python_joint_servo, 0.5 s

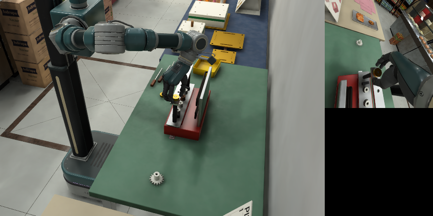R joints 116 31 -123 82 -75 111 -16, 541 -231 197, 0 0 -100, -56 -83 0, 38, tips 15 20 124, 24 73 126, 6 73 125, -10 41 66, -21 38 59. Torso joints 643. Base. Camera 733 -1131 918, -20 74 -65, 96 27 1
arm.servo_j([2.020, 0.540, -2.144, 1.424, -1.306, 1.944, -0.273])
arm.gripper.move(0.038)
arm.move_thumb(0.015, 0.020, 0.124)
arm.move_index(0.024, 0.073, 0.126)
arm.move_middle(0.006, 0.073, 0.125)
arm.move_ring(-0.010, 0.041, 0.066)
arm.move_little(-0.021, 0.038, 0.059)
torso.move(0.643)
base.move(0.000, 0.000, 0.000)

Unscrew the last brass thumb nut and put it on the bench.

arm.servo_j([1.947, 0.574, -2.158, 1.084, -0.760, 1.930, 0.608])
arm.move_index(0.024, 0.072, 0.126)
arm.move_ring(-0.010, 0.040, 0.066)
arm.move_little(-0.021, 0.039, 0.059)
torso.move(0.642)
